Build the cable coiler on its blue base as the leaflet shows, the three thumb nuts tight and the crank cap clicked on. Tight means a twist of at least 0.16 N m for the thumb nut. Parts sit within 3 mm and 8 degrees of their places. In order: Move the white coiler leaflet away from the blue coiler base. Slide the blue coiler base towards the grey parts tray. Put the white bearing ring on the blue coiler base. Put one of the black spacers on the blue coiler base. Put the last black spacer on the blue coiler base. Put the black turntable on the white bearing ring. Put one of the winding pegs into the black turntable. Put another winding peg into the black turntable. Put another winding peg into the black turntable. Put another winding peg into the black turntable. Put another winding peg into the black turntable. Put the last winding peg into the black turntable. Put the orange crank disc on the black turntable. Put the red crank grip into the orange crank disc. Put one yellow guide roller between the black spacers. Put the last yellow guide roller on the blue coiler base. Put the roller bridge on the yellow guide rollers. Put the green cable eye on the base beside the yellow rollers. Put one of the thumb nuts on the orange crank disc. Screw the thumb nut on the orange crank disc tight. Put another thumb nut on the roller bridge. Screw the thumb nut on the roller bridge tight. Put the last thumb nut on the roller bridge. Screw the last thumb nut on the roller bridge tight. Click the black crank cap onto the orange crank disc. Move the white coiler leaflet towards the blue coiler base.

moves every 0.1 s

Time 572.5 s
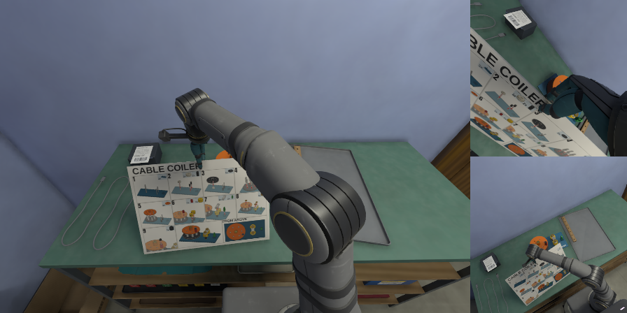C543 R477602352503595468491532594000t514533605i518542605m505543605e528552280

R501501502
hold
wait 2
Rt503515494i498491496m499495497
Rt499500500i500499500m500499500
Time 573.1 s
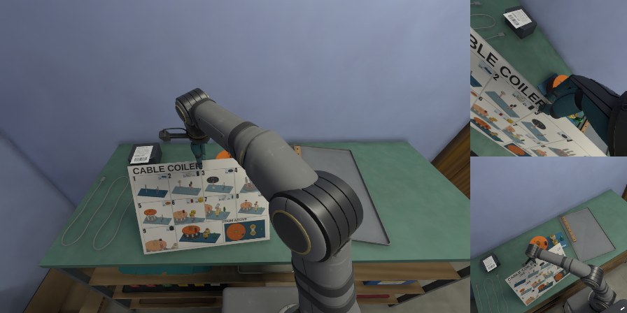C543 R477603352504595467491533594000t514532605i518543606m504543606e527553280

Rt500499500i500501500m500501500
Rt500498500i501501500m501501500
Rt500499499i500502500m501502499
Rt500498499i500503500m501503499
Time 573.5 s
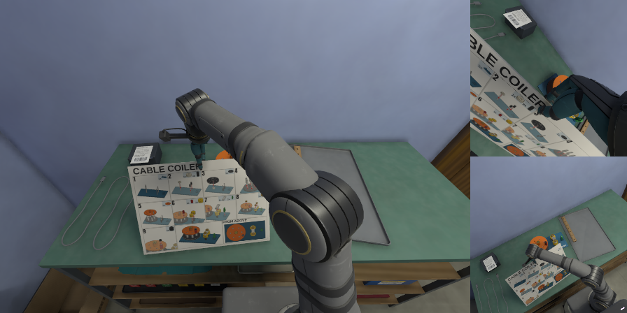C543 R477603352504595468491533594002t513529605i518543606m505545605e528552280

Rt500493499i501514499m500509500
Rt500486499i501521497m499514500
Rt500484500i499525495m498517500
Rt500486500i499518499m499516500
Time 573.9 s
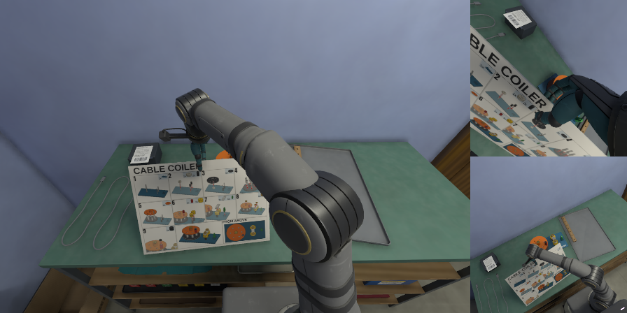C543 R477603352504595468491532594034t513515604i518565603m504560605e528552280

Rt500493500i499508501m499510500
Rt500497500i500501502
hold
Ri500499501
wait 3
